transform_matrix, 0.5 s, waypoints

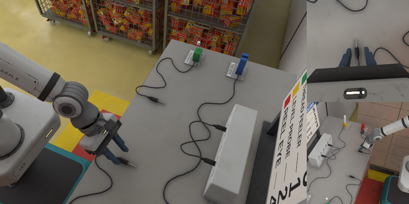R 547 68 59, 50 -3 -86, -7 -100 0, 34. Base. Camera 755 -172 709, -24 56 -80, 92 40 0
matrix: 0.861 -0.067 0.505 0.547 -0.058 -0.998 -0.034 0.068 0.506 0.000 -0.863 0.059; gripper: 0.034
base: 0.000 0.000 0.000

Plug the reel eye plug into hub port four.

matrix: 0.862 -0.038 0.505 0.546 -0.039 -0.999 -0.009 0.072 0.505 -0.012 -0.863 0.017
